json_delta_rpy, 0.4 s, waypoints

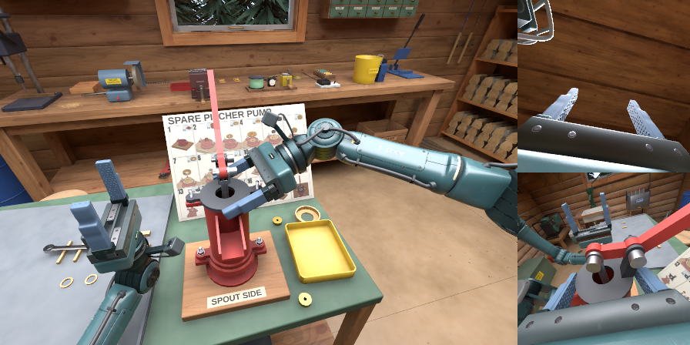R 459 -24 228, -11 92 -38, 99 11 -1, 92. L 418 154 301, 0 -1 100, 100 5 0, 90. Base. Head -11 34. Camera 116 -17 505, 81 -16 -57, -20 -98 0

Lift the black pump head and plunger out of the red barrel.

{"right": {"position": {"x": -0.6, "y": 0.0, "z": 37.8}, "rotation": {"roll": 0.2, "pitch": -0.4, "yaw": 0.0}, "grip": 0.75}, "left": {"position": {"x": -0.3, "y": 0.0, "z": 0.2}}, "base": {"forward": 0.3, "left": 0.1, "turn_left": 0.0}, "head": {"pan": 0.1, "tilt": -0.1}}
